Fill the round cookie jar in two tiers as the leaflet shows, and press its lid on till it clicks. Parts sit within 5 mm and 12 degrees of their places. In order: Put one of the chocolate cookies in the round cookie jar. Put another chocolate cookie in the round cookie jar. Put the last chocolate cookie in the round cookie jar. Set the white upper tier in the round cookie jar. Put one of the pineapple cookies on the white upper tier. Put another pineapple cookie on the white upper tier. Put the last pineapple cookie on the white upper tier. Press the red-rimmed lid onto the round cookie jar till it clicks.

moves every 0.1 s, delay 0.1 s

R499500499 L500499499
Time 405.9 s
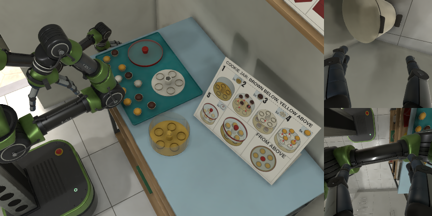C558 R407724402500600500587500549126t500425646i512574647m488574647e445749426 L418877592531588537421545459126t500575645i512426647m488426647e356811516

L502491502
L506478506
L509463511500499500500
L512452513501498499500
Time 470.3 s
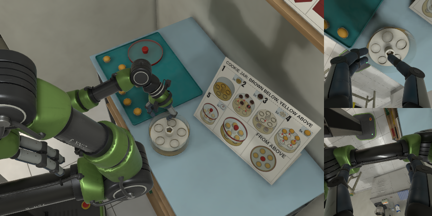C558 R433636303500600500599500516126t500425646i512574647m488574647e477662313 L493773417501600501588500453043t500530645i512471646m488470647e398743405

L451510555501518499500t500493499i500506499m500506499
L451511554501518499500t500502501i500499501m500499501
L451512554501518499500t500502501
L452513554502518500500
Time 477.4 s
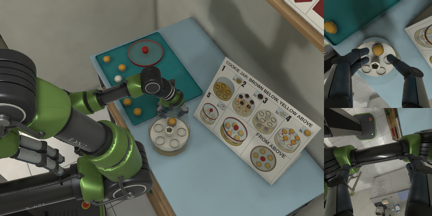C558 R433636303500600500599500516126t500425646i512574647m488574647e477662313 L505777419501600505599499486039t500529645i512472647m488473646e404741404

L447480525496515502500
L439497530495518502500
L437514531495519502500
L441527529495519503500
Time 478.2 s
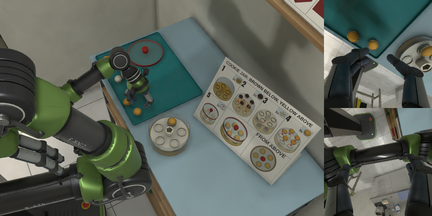C558 R433636303500600500599500516126t500425646i512574647m488574647e477662313 L472782435498600496587500451039t500529645i512472647m488473646e384746407

L494521502
hold
hold
hold
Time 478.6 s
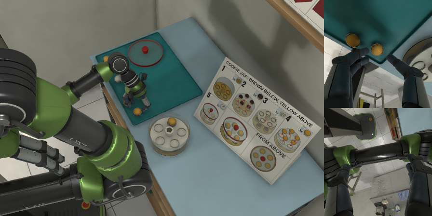C558 R433636303500600500599500516126t500425646i512574647m488574647e477662313 L470790436497600496586500449039t500529645i512472647m488473646e381747406

hold
L498509500
L498519500
L498524500
L499521500
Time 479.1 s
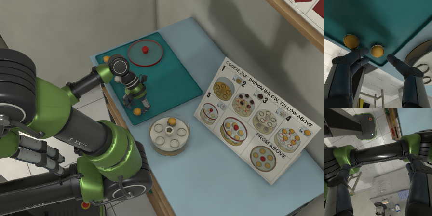C558 R433636303500600500599500516126t500425646i512574647m488574647e477662313 L469794436497600496586500449039t500529645i512472647m488473646e381747406

L499515500
L499510499t500496500i500504500m500504500
L499506499t500495500i500505500
Lt500495500i500505500m500504500
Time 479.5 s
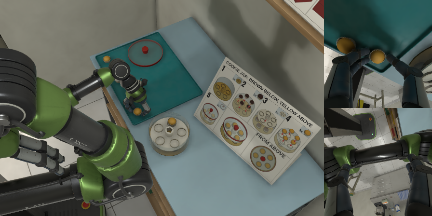C558 R433636303500600500599500516126t500425646i512574647m488574647e477662313 L469799437497600496586500449036t500527645i512474647m488474646e380747405

Lt500496500i500505500m500504500
Lt500497499i500503499
Lt500494498i500504498m500504499
hold
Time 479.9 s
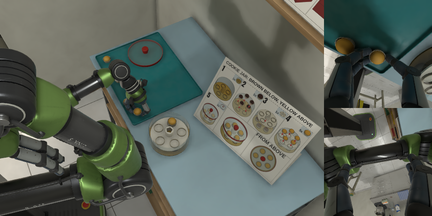C558 R433636303500600500599500516126t500425646i512574647m488574647e477662313 L469800436497600496586500449029t500524645i512478647m488477647e380747405

Lt500494499i500505499m500505499
hold
hold
L499487500
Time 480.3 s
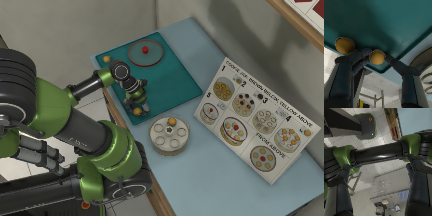C558 R433636303500600500599500516126t500425646i512574647m488574647e477662313 L469800436497600496586500449028t500523645i512478646m488478646e380747405

L499472499
L501456497500502500500
L504446492500504500500
L511441482500509500500
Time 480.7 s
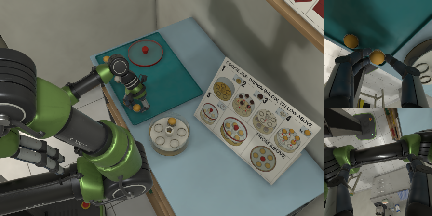C558 R433636303500600500599500516126t500425646i512574647m488574647e477662313 L470790436498600496585500448028t500523645i512478646m488478647e381747405

L518442470500512500500
L525452457500515501500
L531464448500517501500
L535481442499517500500
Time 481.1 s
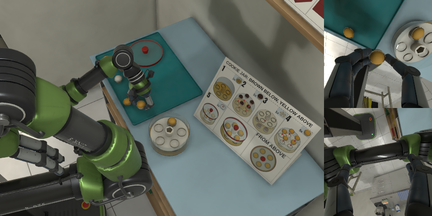C558 R433636303500600500599500516126t500425646i512574647m488574647e477662313 L477771425497600497577500436028t500523645i512478646m488478647e388745407

L536494440499517500500
L534507443499514500500
L529515451499511500500
L520521465499507499500
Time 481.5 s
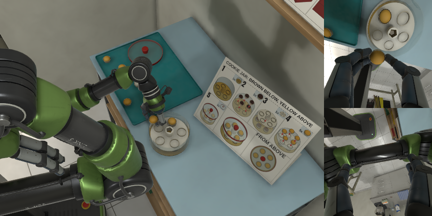C558 R433636303500600500599500516126t500425646i512574647m488574647e477662313 L489770405495600497563501422028t500523645i512478646m488478647e399742405

L511523479
L505517491500501499500
L501509497
hold
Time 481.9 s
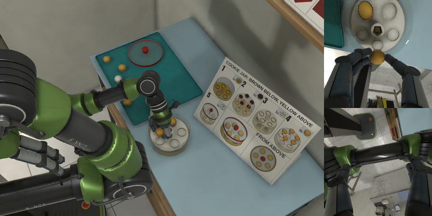C558 R433636303500600500599500516126t500425646i512574647m488574647e477662313 L494777398496600497560500420028t500523645i512478646m488478647e402741403

hold
hold
L499512500
L498523500
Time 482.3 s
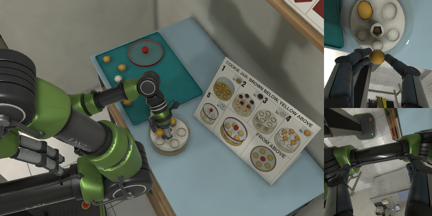C558 R433636303500600500599500516126t500425646i512574647m488574647e477662313 L494777398496600497560500420028t500523645i512478646m488478647e402741403

L497531500
L498529500
L498524500
L499517499t500496499i500503500m500504499
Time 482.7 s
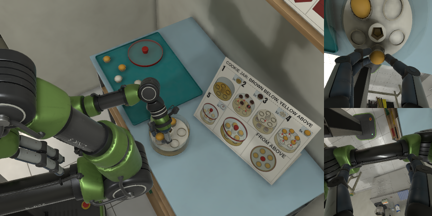C558 R433636303500600500599500516126t500425646i512574647m488574647e477662313 L494787398496600497560500420028t500523645i512478646m488478647e400742403

L499510499t500499500i500501500m500501500
Lt500501500i500499500m500499500
L499501500t500502500i500498500m500498500
Lt500503500i500497500m500497500
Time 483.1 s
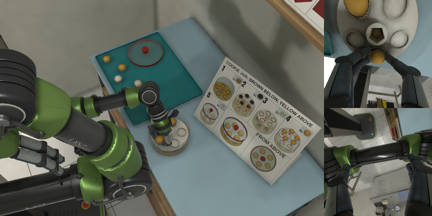C558 R433636303500600500599500516126t500425646i512574647m488574647e477662313 L494791398496600497560500420030t500524646i512477647m488477647e400742403

Lt500504500i500496500m500496500
hold
Lt500503500
L499497500
L499487500m500499500
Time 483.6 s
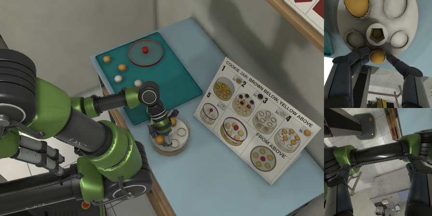C558 R433636303500600500599500516126t500425646i512574647m488574647e477662313 L494791398496600497560500420038t500528646i512473647m488473647e400742403

L499473500i500499500
L498458501
L494450506500501499500
L483460522502503497500
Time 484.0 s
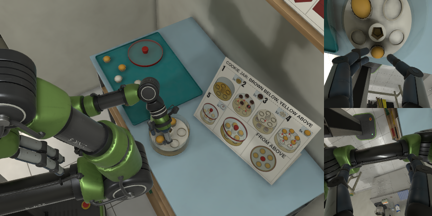C558 R433636303500600500599500516126t500425646i512574647m488574647e477662313 L494784398496600497560500420040t500529646i512472647m488472647e400742403

L470476539504506495500
L461495552505509493500
L457505558506511491500
L456512560506512489500
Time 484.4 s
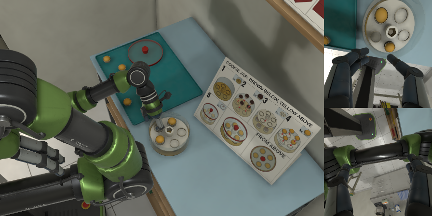C558 R433636303500600500599500516126t500425646i512574647m488574647e477662313 L486773409502600501555500416040t500529646i512472647m488472647e394744405

L456514559506512489500
L457516558506512489500
L458517556506511489500
L462520551505509490500
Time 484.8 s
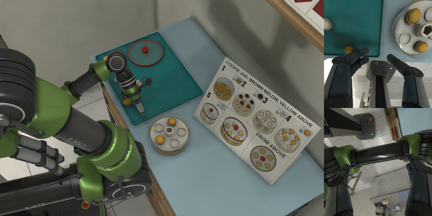C558 R433636303500600500599500516126t500425646i512574647m488574647e477662313 L471778430516599506542499409040t500529646i512472647m488472647e380747405

L467521544504507493500
L476522532502504496500
L484522521
L491516510501501500500
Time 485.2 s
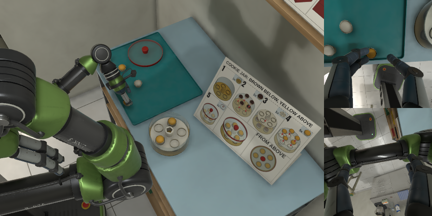C558 R433636303500600500599500516126t500425646i512574647m488574647e477662312 L459785446527596509533499406040t500529646i512472647m488472647e374747403

hold
L499502500501500500500
hold
L499499499
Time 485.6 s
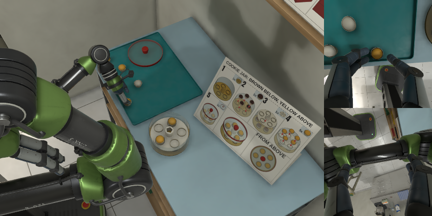C558 R433636303500600500599500516126t500425646i512574647m488574647e477662313 L457789449527596509533500405040t500529646i512472647m488472647e373748403

L499500500
L499509500
L499518500
L498523500
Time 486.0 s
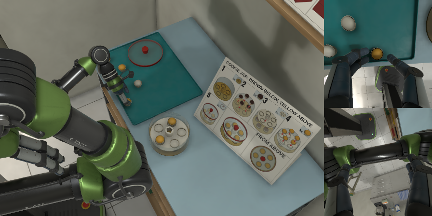C558 R433636303500600500599500516126t500425646i512574647m488574647e477662313 L457791449527596509533500406040t500529646i512472647m488472647e373748403

L499521500
L499515500
L499510499t500495500i500505500m500505500
L499505499i500506500
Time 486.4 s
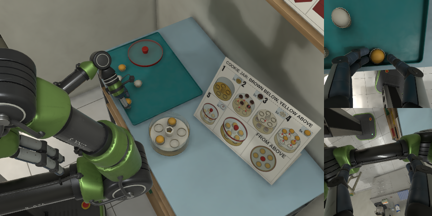C558 R433636303500600500599500516126t500425646i512574647m488574647e477662313 L457798449527596509533500406040t500529646i512472647m488472647e372748402

L499503499t500495500m500505500
Lt500498500i500502500m500501500
Lt500496499i500503499m500503499
Lt500494498i500505498m500504499
Lt500494498
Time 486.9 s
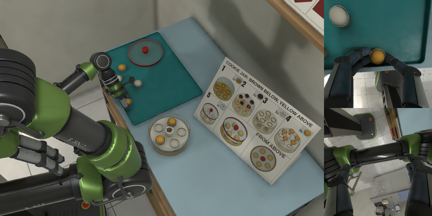C558 R433636303500600500599500516126t500425646i512574647m488574647e477662313 L457799449527596510533500406031t500524646i512476647m488477646e372748402

Lt500493498i500506498m500505499
hold
Lt500494499
L499498500
L500487500
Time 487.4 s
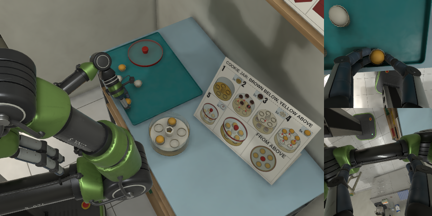C558 R433636303500600500599500516126t500425646i512574647m488574647e477662313 L457799449527596510533500406029t500523645i512476646m488477646e372748402

L501473499t500496499i500506499m500504499
L508460493500501500500i500505499m500503499
L518455486500503500500
L533461474500505500500t500496499
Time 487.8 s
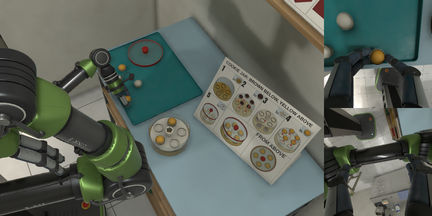C558 R433636303500600500599500516126t500425646i512574647m488574647e477662313 L458792448527596510533500406029t500524645i512476647m488477646e373748403

L546471465500508500500
L555479458500510500500
L559483456500511500500
L559484455499511499500t500495499
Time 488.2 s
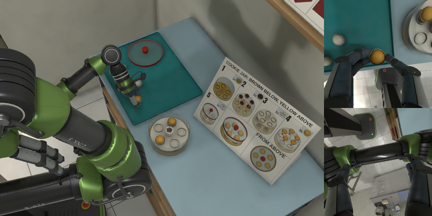C558 R433636303500600500599500516126t500425646i512574647m488574647e477662313 L472781438527596508525501403030t500524645i512476647m488477646e381746406

L559485455499511499500t500494498i500506498m500504499
L558486455499512499500
L558489456500511499500
L554492459500510499500i500506499
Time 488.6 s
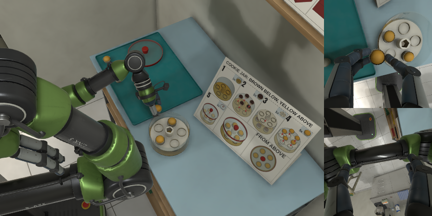C558 R433636303500600500599500516126t500425646i512574647m488574647e477662313 L493776423528596504512500401029t500523645i512476646m488477646e397743409

L548496464500507499500
L537502472
L526507480499502500500
L513506488
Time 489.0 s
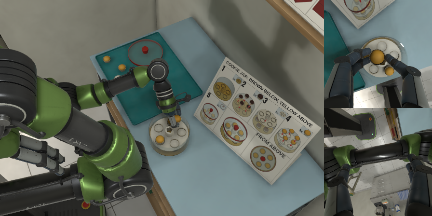C558 R433636303500600500599500516126t500425646i512574647m488574647e477662313 L511775410528596501502501400029t500523645i512476647m488477646e412736408

L505503495
Lt500497500i500505499m500503500
L499499500500500499500
hold
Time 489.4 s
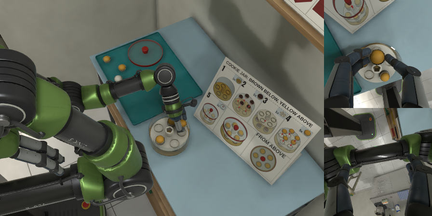C558 R433636303500600500599500516126t500425646i512574647m488574647e477661313 L515776407528596500501500400029t500523645i512476647m488477646e415735408

Lt500496499
L499501500
L500511500500501500500
L500522501
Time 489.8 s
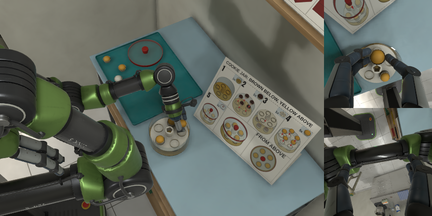C558 R433636303500600500599500516126t500425646i512574647m488574647e477662313 L515776407528596500501500400030t500524646i512477647m488478647e415735408

L500528501
L499528501
L499523500
L499517500t500497499i500503499m500502499
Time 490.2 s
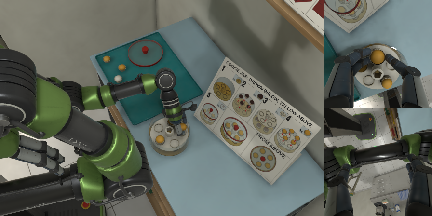C558 R433636303500600500599500516126t500425646i512574647m488574647e477662313 L515785408528596500500500400030t500524646i512477647m488478647e415735408

L499510499t500499500i500501500m500501500
Lt500501500i500499500m500499500
L499502500t500502500i500498500m500498500
L499500500t500503500i500496500m500496500
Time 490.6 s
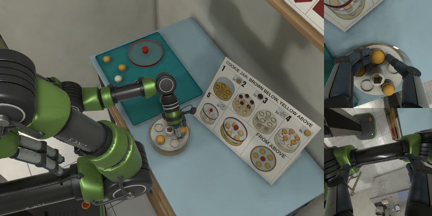C558 R433636303500600500599500516126t500425646i512574647m488574647e477662313 L515790408528596500501500400031t500525646i512476647m488477647e414735408

Lt500504500i500495500m500496500
hold
Li500496500m500498500
hold
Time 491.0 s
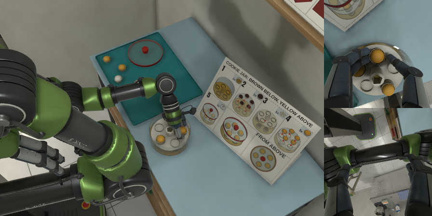C558 R433636303500600500599500516126t500425646i512574647m488574647e477662313 L515790408528596500501500400039t500529646i512472647m488473647e414735408

hold
L499485500i500498500
L499472502501501499500
L500463513503505498500m500499500
L499465527507510496500i500501500
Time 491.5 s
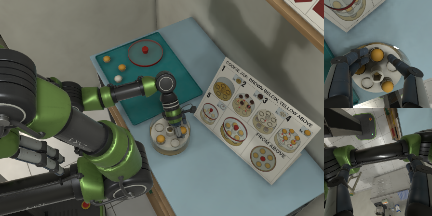C558 R433636303500600500599500516126t500425646i512574647m488574647e477662313 L515786408529596500500500400041t500530646i512470647m488472647e414735408

L499474545511516493500i500502500
L497485559514522492500
L493495569515527492500
L488502574516529493500
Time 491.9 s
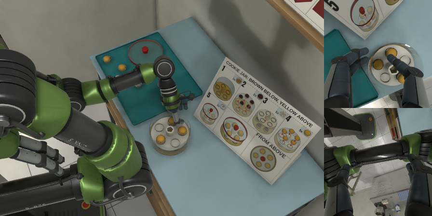C558 R433636303500600500599500516126t500425646i512574647m488574647e477662313 L515776421536593506484512402041t500530646i512471647m488472647e415734412

L482509575516530494500
L477515573515531495500
L472522569514531498500
L468527566513530500500
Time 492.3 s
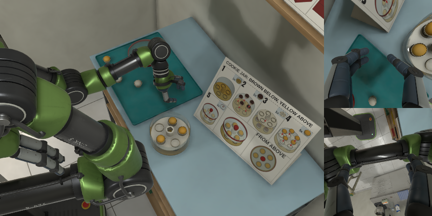C558 R433636303500600500599500516126t500425646i512574647m488574647e477662313 L510779447546588508453532418041t500530646i512472647m488472647e415732420

L463528563512530502500
L459527562511530503500
L455520561509531505500
L451512561508531507500
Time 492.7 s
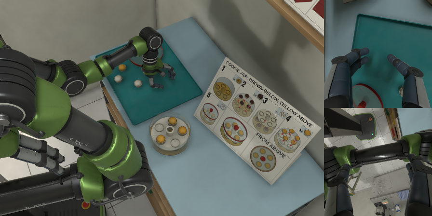C558 R433636303500600500599500516126t500425646i512574647m488574647e477661313 L498789470547588503427541445041t500530646i512472647m488472647e413731429

L448502560507531508500
L445496557506531509500
L442491552505532511500
L438490546503532513500
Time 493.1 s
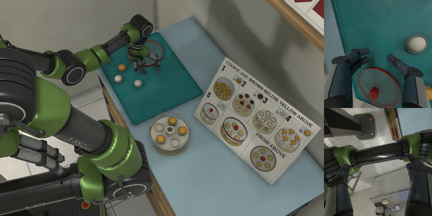C558 R433636303500600500599500516126t500425646i512574647m488574647e477662313 L480792491540592494410538479041t500530646i512472647m488472647e411727439

L435491539502532515500
L432492533500531516500
L433493526499530517500
L436492520498527517500
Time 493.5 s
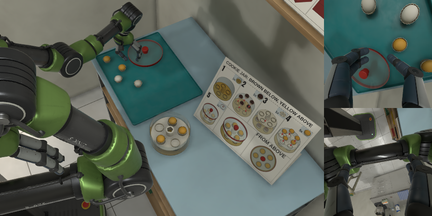C558 R433636303500600500599500516126t500425646i512574647m488574647e477662313 L458789505520597484404523516041t500530646i512472647m488472647e407725445

L444493514497523517500
L452495511496519515500
L464501507497514512500
L474507504498510509500
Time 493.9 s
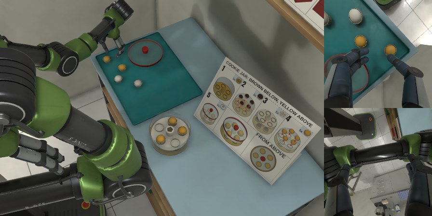C558 R433636303500600500599500516126t500425646i512574647m488574647e477662312 L437787511495597477410506543041t500530646i512472647m488472647e404726447

L485507502499506505500
L493503500
hold
hold
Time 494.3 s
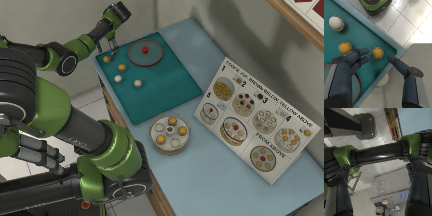C558 R433636303500600500599500516126t500425646i512574647m488574647e477662312 L430789513486596475414500551041t500530646i512472647m488472647e403727447

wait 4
L499499498
hold
hold
hold
L499508499
L499518499
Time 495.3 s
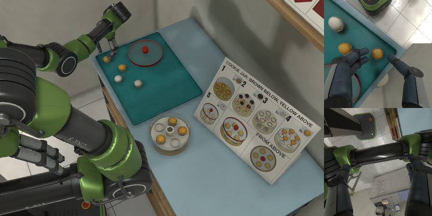C558 R433636303500600500599500516126t500425646i512574647m488574647e477662312 L430789512486596476414500551041t500530646i512472647m488472647e402727447

L499523499
L499520499
L499515499
L499510499t500495500i500504500m500505500
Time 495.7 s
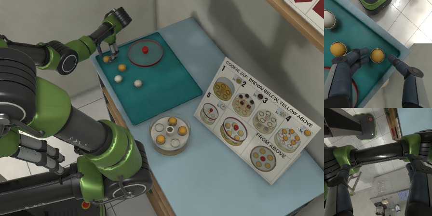C558 R433636303500600500599500516126t500425646i512574647m488574647e477662312 L430797512485596476414500551041t500530646i512472647m488472647e403726448

L499505499t500494500i500505500m500506500
Lt500494500i500505500
L499500499t500498500i500502500m500502500
Lt500496499i500503499m500503499
Lt500493497i500505498m500505498
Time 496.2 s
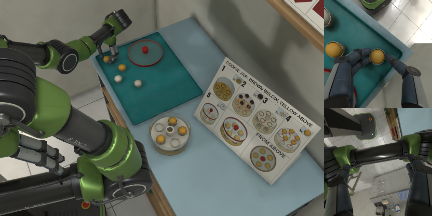C558 R433636303500600500599500516126t500425646i512574647m488574647e477662312 L430799513486596476414500551032t500525646i512476647m488476647e404725448

Lt500494498i500504499m500504499
Li500505499m500504499
Lt500495499
Li500506499m500505499
L500497498
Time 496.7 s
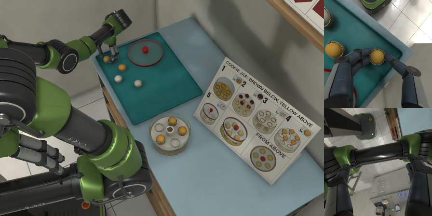C558 R433636303500600500599500516126t500425646i512574647m488574647e477662312 L429799513486596476414500551029t500523645i512476646m488477646e404725448

L500485497t500494499
L503473494500502500500
L512471482500509500500
L523477468500517500500t500494498
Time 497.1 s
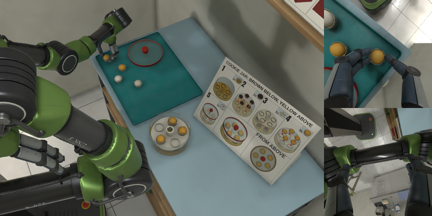C558 R433636303500600500599500516126t500425646i512574647m488574647e477662312 L430795512486596476414500552029t500523645i512476647m488477646e403726447

L532483452500524500500
L537486441500529500500
L538487434500532501500
L537488431500533501500
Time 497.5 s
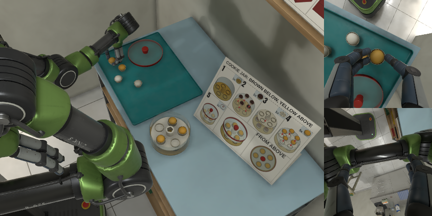C558 R433636303500600500599500516126t500425646i512574647m488574647e477662312 L440789498480596481430500572029t500523645i512476647m488477647e403733434

L539488430499532500500
L540488431499530500500
L542487432499529499500
L542488432499528499500
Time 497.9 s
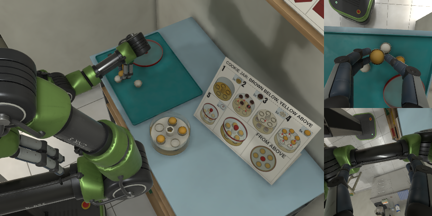C558 R433636303500600500599500516126t500425646i512574647m488574647e477662313 L454785475473596490463499593029t500523645i512476647m488477647e402739419

L541488431499528500500
L539488431500529500500
L540487431500530500500
L540488432499531500500
